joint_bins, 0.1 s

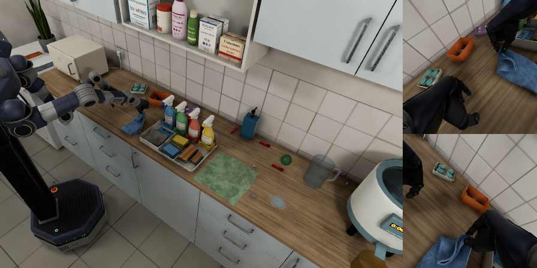R joints -6 100 -148 46 -23 23 161, 670 45 85, 3 3 -100, 77 64 4, 0, tips 13 38 126, 16 53 126, 7 45 63, -10 43 56, -22 42 51. L joints -21 31 31 97 -6 -93 3, 539 184 75, -8 -23 -97, -98 -18 13, 28, tips 15 -17 124, 15 -76 125, 7 -43 74, -10 -40 66, -21 -39 60. Torso joints 635. Base. Camera 422 -1304 1197, 34 63 -70, 91 -41 7

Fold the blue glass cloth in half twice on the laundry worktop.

128 125 130 124 128 130 125 0 128 128 128 128 128 128 128 128 128 128 128 128 128 128 128 128 128 128 128 128 128 128 75 128 128 128 128 128 128 128 128 128 128 128 128 128 128 128 128 128 128 128
